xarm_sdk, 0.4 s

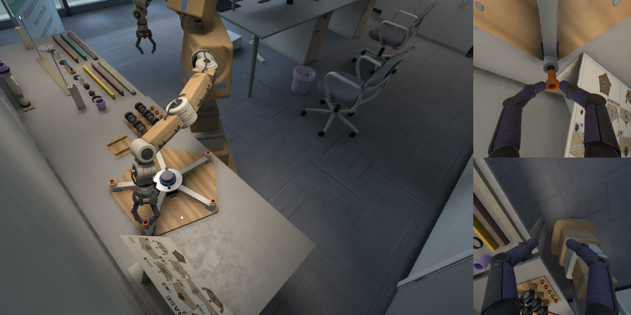R 302 -361 189, 0 0 -100, -100 -9 0, 46, tips 0 -31 146, 0 31 147. L 350 791 106, 15 37 -92, -92 39 1, 20, tips 0 19 146, 0 -17 147. Base. Camera 194 1295 1067, -22 -61 -76, -97 24 9
right.set_servo_cartesian([301.9, -360.8, 189.3, 179.9, 0.0, -85.0])
right.set_gripper_position(308)
right.move_thumb(0.0, -31.3, 146.3)
right.move_index(0.0, 31.1, 146.9)
left.set_servo_cartesian([350.4, 791.5, 106.0, 179.4, 23.7, -113.1])
left.set_gripper_position(134)
left.move_thumb(0.0, 19.3, 146.0)
left.move_index(0.0, -17.3, 146.6)
base.move(0.0, 0.0, 0.0)

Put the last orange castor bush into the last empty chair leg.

right.set_servo_cartesian([302.2, -361.0, 189.1, 179.9, 0.1, -85.0])
right.move_thumb(0.0, -31.4, 146.2)
right.move_index(0.0, 30.9, 146.9)
left.set_servo_cartesian([352.5, 790.0, 92.2, 177.6, 23.7, -113.5])
left.set_gripper_position(31)
left.move_thumb(0.0, 14.5, 144.7)
left.move_index(0.0, -9.5, 144.0)
